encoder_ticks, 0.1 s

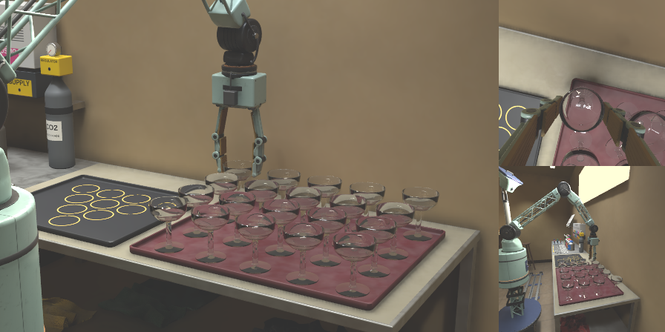R joints 11 48 97 0 35 -11, 838 -162 891, 0 0 -100, 0 -100 0, 84. Torso joints 160. Base. Camera -1003 -1030 1459, 88 40 -27, 42 -91 1
2177,2596,3146,2050,2448,1919,84,160,0,0,2048

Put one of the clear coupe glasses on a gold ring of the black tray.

2177,2591,3146,2050,2453,1919,79,160,0,0,2048
